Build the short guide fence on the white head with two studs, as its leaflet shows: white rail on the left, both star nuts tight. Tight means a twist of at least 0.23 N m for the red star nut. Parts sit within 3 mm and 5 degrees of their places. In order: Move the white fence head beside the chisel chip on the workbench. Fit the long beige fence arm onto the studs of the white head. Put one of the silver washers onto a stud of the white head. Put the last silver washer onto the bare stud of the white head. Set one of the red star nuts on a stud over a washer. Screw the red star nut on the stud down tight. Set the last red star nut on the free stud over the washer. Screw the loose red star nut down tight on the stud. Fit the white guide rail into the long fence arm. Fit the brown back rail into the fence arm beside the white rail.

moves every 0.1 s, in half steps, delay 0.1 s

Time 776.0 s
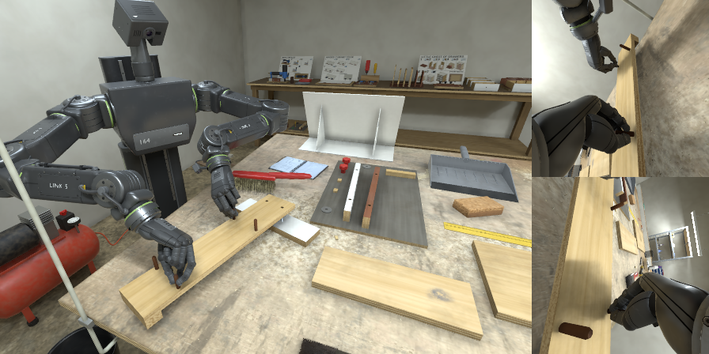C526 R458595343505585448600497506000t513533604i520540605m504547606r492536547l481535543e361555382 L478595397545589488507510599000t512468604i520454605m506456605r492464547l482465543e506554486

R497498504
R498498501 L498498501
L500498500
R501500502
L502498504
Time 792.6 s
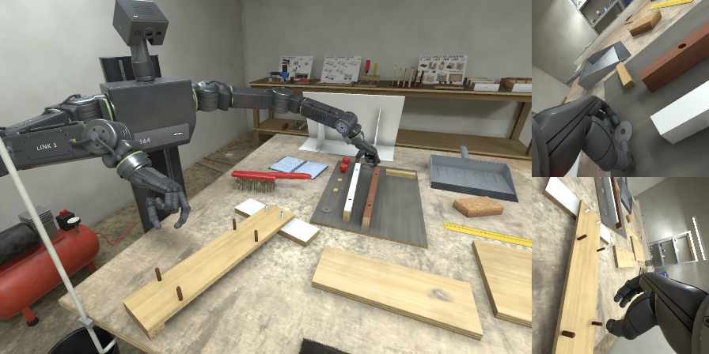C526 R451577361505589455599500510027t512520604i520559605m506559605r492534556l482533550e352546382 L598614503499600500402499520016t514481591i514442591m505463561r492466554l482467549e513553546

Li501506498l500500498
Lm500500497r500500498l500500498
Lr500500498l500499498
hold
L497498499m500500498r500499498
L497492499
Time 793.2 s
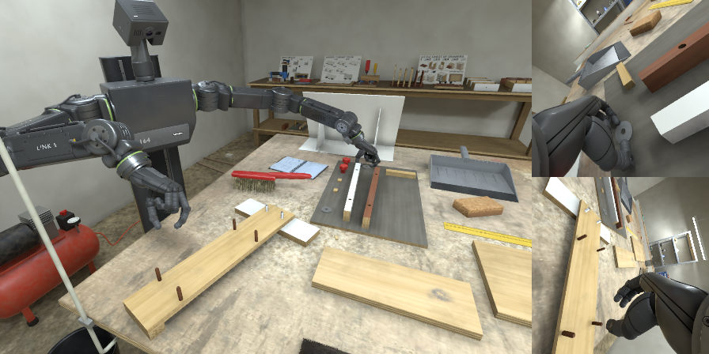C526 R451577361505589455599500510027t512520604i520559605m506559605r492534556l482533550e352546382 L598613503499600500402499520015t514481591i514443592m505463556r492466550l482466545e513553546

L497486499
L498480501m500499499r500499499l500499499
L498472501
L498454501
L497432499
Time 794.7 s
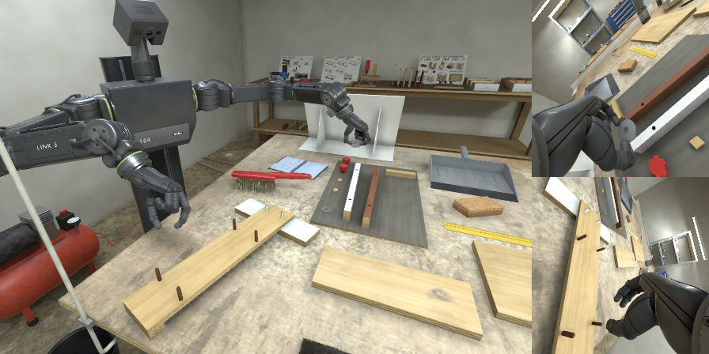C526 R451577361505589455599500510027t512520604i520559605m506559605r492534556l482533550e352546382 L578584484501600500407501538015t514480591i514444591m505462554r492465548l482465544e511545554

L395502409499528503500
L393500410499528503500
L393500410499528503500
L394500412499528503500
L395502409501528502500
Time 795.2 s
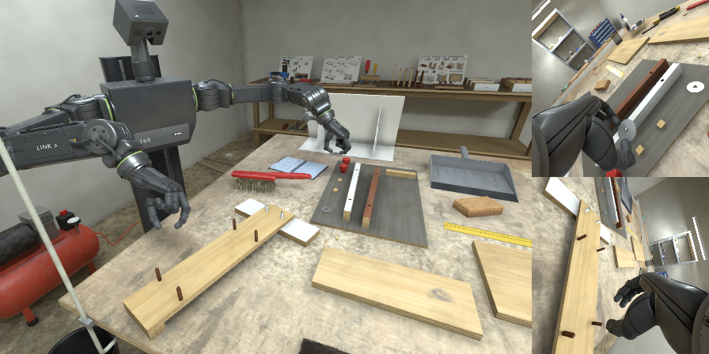C526 R451577361505589455599500510027t512520604i520559605m506559605r492534556l482533550e352546382 L556584465500600500417500555015t515480591i514444591m505462554r492465548l482465544e512545551

L396500411500526500500e517502445
L396500411498526501500e517500438
L396500411498526501500
L397500412498528501500
L397500412500528500500
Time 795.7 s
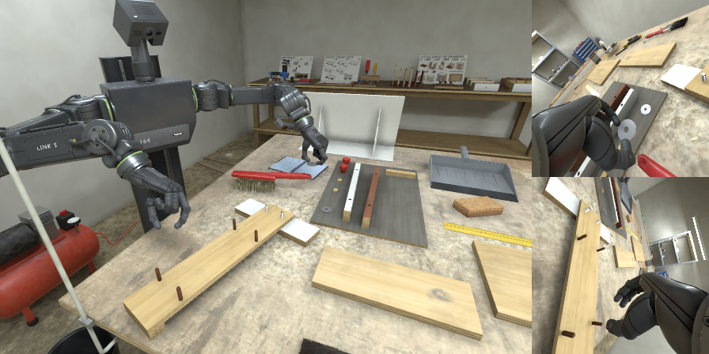C526 R451577361505589455599500510027t512520604i520559605m506559605r492534556l482533550e352546382 L534585446500600500429500570015t515480591i514444591m505462554r492465548l482465544e515546540

L397500412500526500500
L397500412501526502500
L399500412499526503500e501494406
L402504414498526501500e497484408
L416526430498522501500e494494425
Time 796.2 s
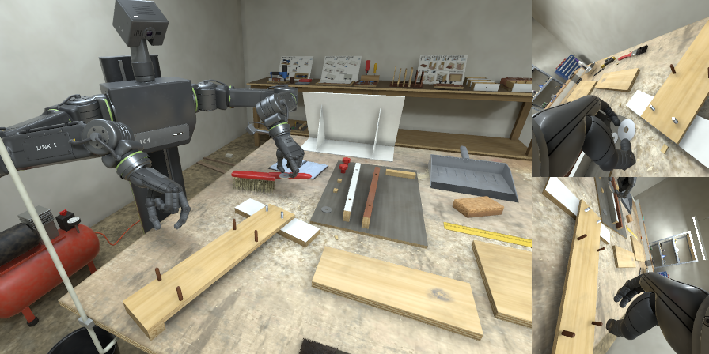C526 R451577361505589455599500510027t512520604i520559605m506559605r492534556l482533550e352546382 L513585427500600501444499583015t515480591i514444591m505462554r492465548l482465544e517547522

L437550449498516501500
L462564472498510501500
L481564489
L495544498
L498522501
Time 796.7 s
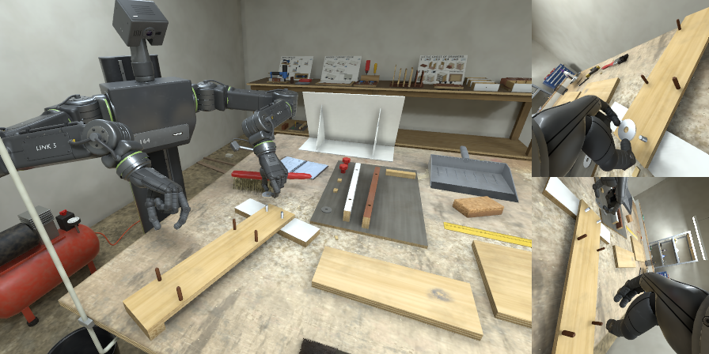C526 R451577361505589455599500510027t512520604i520559605m506559605r492534556l482533550e352546382 L502596418500600500452500588015t515480591i514444591m505462554r492465548l482465544e516550511

hold
Lt500496498i501505499
hold
hold
hold
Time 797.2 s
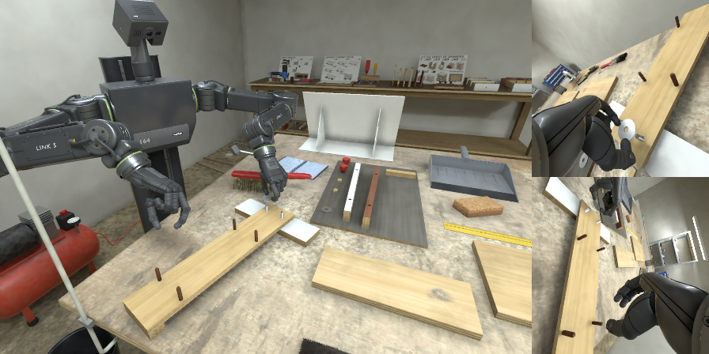C526 R451577361505589455599500510027t512520604i520559605m506559605r492534556l482533550e352546382 L502597418499600500452500588014t515480591i514444592m505462554r492465548l482465544e515551511

hold
L502498504
hold
hold
hold
hold
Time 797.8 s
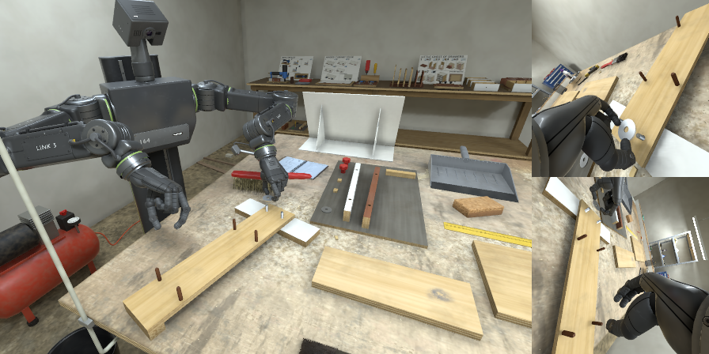C526 R451577361505589455599500510027t512520604i520559605m506559605r492534556l482533550e352546382 L503597418499600500452500588014t515480591i514444592m505462554r492465548l482465544e515551512

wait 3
L494512505
L488524508
L488530508
L491526504
L496518502
L500512500
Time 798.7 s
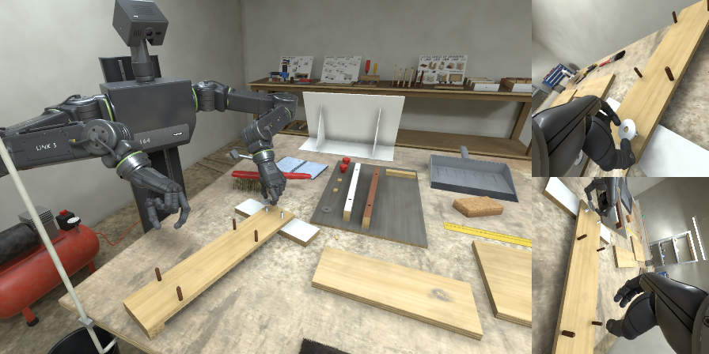C526 R451577361505589455599500510027t512520604i520559605m506559605r492534556l482533550e352546382 L501602419500600500452500588014t515480591i514444592m505462554r492465548l482465544e515553512

L503508501
L503504501
L501504502
L498506501
L496512502
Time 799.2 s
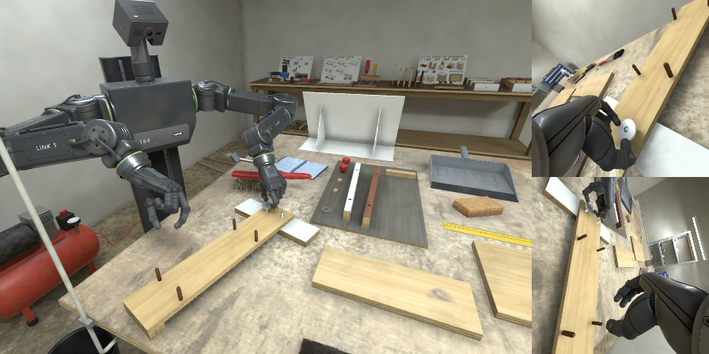C526 R451577361505589455599500510027t512520604i520559605m506559605r492534556l482533550e352546382 L501604419499600500452500588014t515480591i515444592m505462554r492465548l482465544e515554512

L498516501
L499514503
hold
hold
hold
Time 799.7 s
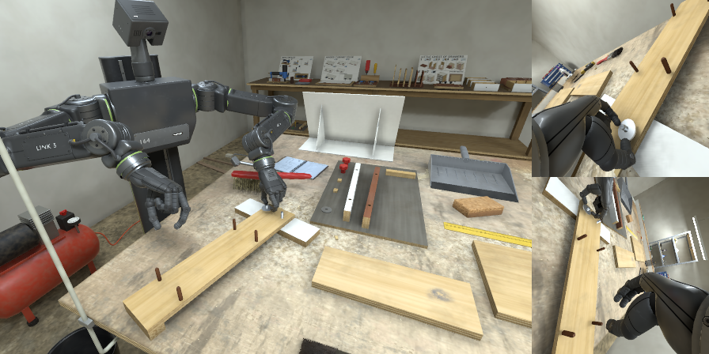C526 R451577361505589455599500510027t512520604i520559605m506559605r492534556l482533550e352546382 L501607419499600500452500588014t515480591i515444592m505462554r492465548l482465544e515556512

L498498501
hold
Lt499498499i500503499
Lt501500500i500501500
Lt500501500i500499500
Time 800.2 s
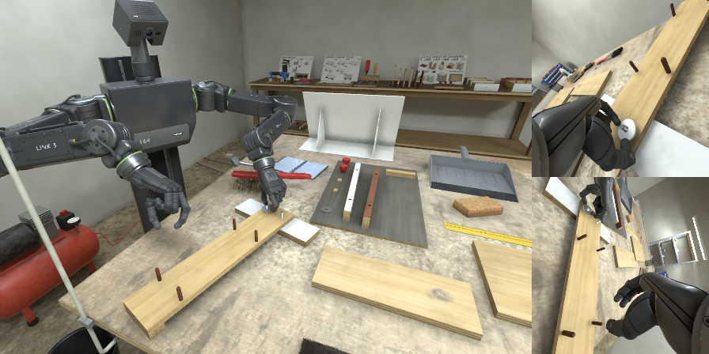C526 R451577361505589455599500510027t512520604i520559605m506559605r492534556l482533550e352546382 L501607419499600500452500588014t515480591i514443592m505462554r492465548l482465544e515556512

Lt500502500i500498500
Lt500503500i500496500
Lt499508500i499491499m500501504r500502502l500501503
Lt499506499i499493499m500500505r500501505
Lm500500505
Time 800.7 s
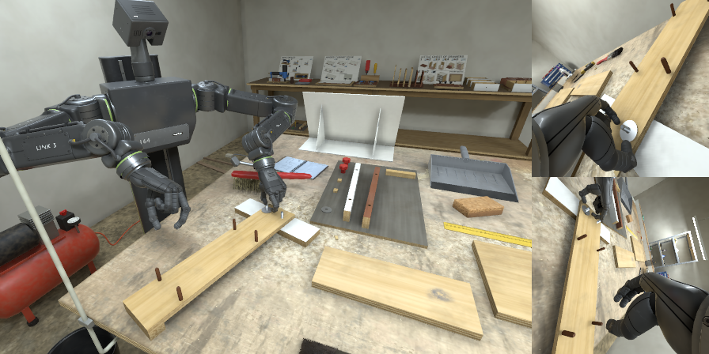C526 R451577361505589455599500510027t512520604i520559605m506559605r492534556l482533550e352546382 L501607419499600500452500588021t515484591i514439592m505463555r492466549l482466544e515556512

Lt499500500m500500504r500500503l500500502
Lm500501503r500500502
Lr500500502l501501503
Lm500500501
Lm500500501l500500501
hold
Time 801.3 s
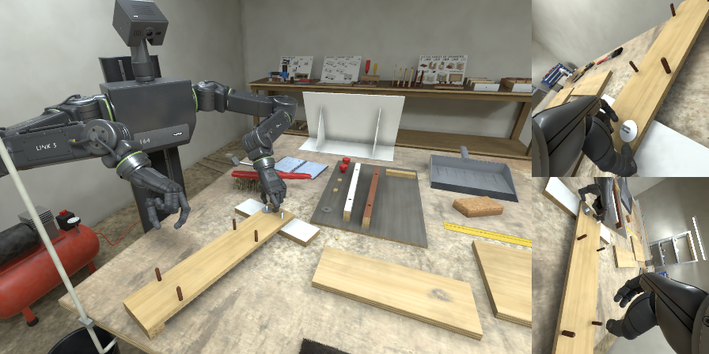C526 R451577361505589455599500510027t512520604i520559605m506559605r492534556l482533550e352546382 L501607419499600500452500588025t513487591i513434591m505464562r492466555l482467550e515556512

hold
L498468501t500501500i500499500l500500501e502478495
L499432503
L501398502
L508382503
L539394507502496499500
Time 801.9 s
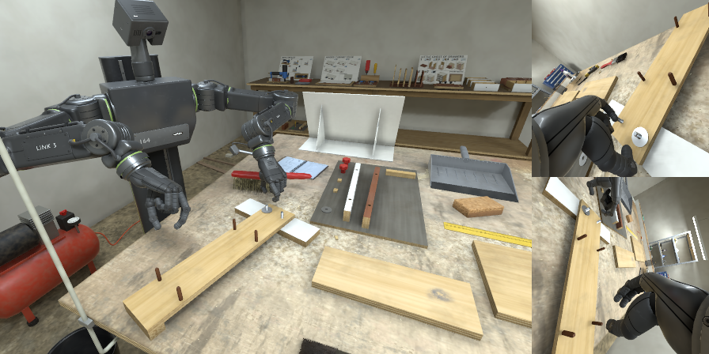C526 R451577361505589455599500510027t512520604i520559605m506559605r492534556l482533550e352546382 L501595419500600500452500588027t513488591i513434591m505464562r492466555l482467550e516551512

L575420512502490499500
L606454517500488500500
L623480520500486500500
L630494521499484498500e503496523
L630502521499484498500e502496513
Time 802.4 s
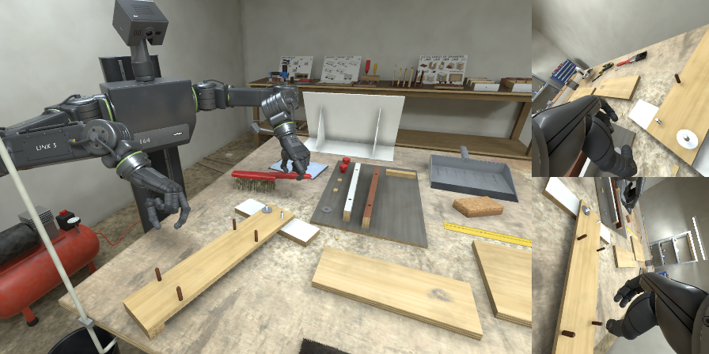C526 R451577361505589455599500510027t512520604i520559605m506559605r492534556l482533550e352546382 L520582421499600500446499584027t513488591i513434591m505464562r492466555l482467550e516545516

L626516521499484498500
L612532519499486498500
L576550514
L538556508
L511544504
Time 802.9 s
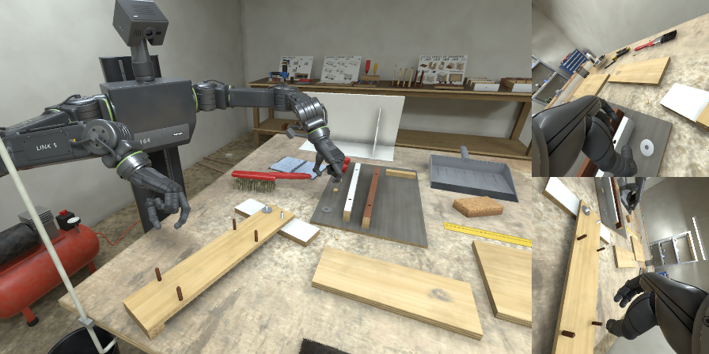C526 R451577361505589455599500510027t512520604i520559605m506559605r492534556l482533550e352546382 L543588425499600500438499579027t513488591i513434591m505464562r492466555l482467550e517546518

hold
hold
hold
hold
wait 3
L499524503
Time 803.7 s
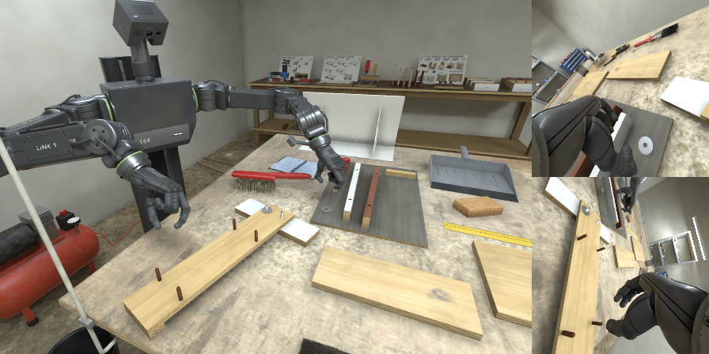C526 R451577361505589455599500510027t512520604i520559605m506559605r492534556l482533550e352546382 L544592425500600500438500578027t513488591i513434591m505464562r492466555l482467550e516548518

L500550504
L503574505502498499500
L503580505
L500576504e497524488
L497564504500500500500
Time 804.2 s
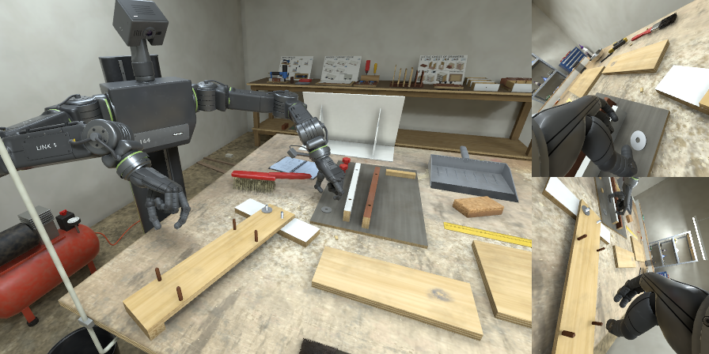C526 R451577361505589455599500510027t512520604i520559605m506559605r492534556l482533550e352546382 L545603425500600501437500578027t513488591i513434591m505464562r492466555l482467550e516553518

L497548504
L497534504
L499518503
hold
hold
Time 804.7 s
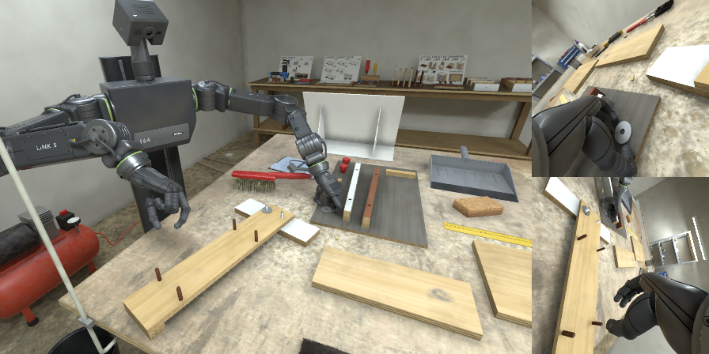C526 R451577361505589455599500510027t512520604i520559605m506559605r492534556l482533550e352546382 L545613426500600501437499578027t513488591i513434591m505464562r492466555l482467550e516556517

L498500501
hold
hold
Lt501495500i500505501
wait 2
Li501505500
Li501505500
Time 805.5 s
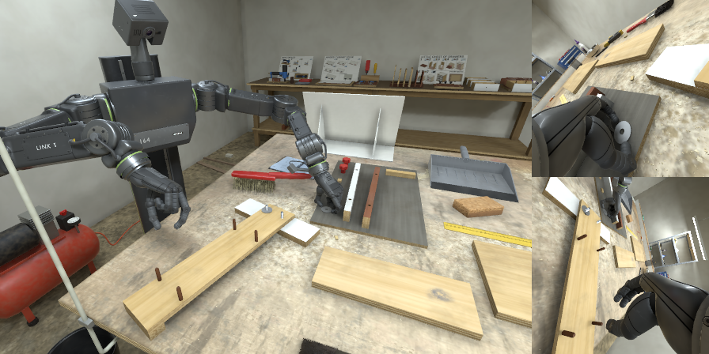C526 R451577361505589455599500510027t512520604i520559605m506559605r492534556l482533550e352546382 L545613426500600501437500578020t514483591i514437592m505464562r492466555l482467550e515556517

Lt500499500i501505500
Lt500497499i500505500
Lt500496499i500505500
Lt500500499i500501500
Lt500498500i500503499m500500499l501500499
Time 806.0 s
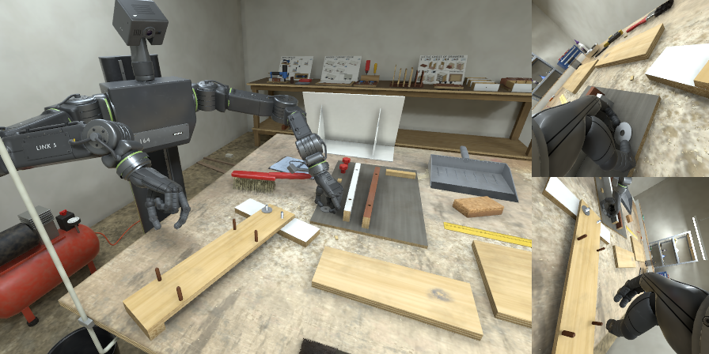C526 R451577361505589455599500510027t512520604i520559605m506559605r492534556l482533550e352546382 L545613426500600501437500578015t514481590i514443592m505464562r492466555l482467550e515556517

Lt501497499i501504498m500500497r500500497l501500498
Lt500497499
Lm500500497l500500498
Lm500500497r500500498l500500498
Lr500500498l500500498
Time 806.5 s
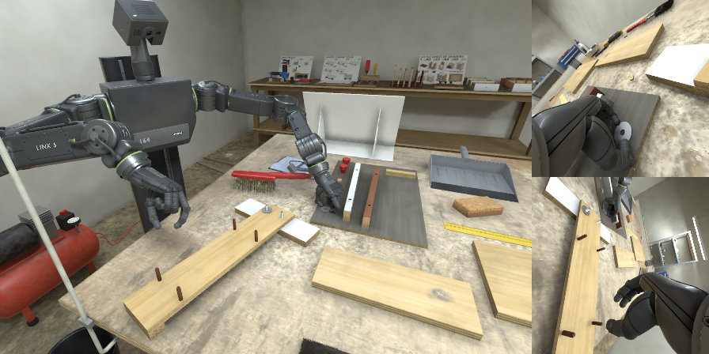C526 R451577361505589455599500510027t512520604i520559605m506559605r492534556l482533550e352546382 L545613426500600501437499578015t514480590i514443592m505463559r492466552l482467548e515556517

Lm500500497r500500498l500500498
hold
Lm500500498r499499498l500500498
L500498500
L500492500
L500486500
L498480501
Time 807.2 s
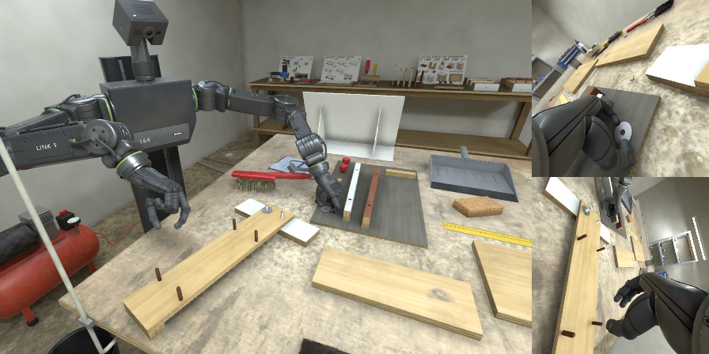C526 R451577361505589455599500510027t512520604i520559605m506559605r492534556l482533550e352546382 L545613426500600501437499578015t514480590i515443592m505463555r491466549l482467544e515556517

L498474501
L498456501
L498434501
L498406501
L493388499
